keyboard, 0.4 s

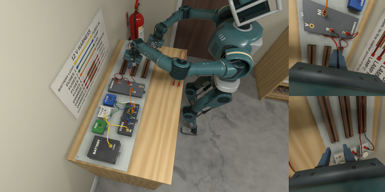R 60 888 962, -29 96 6, -93 -29 21, 40. L -92 847 760, -29 96 7, -93 -29 21, 3. Base. Camera 1019, 1 85 53, 100 -1 0

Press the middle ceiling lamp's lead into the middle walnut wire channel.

R> a83 f11 w22 i1 j3 L> x3
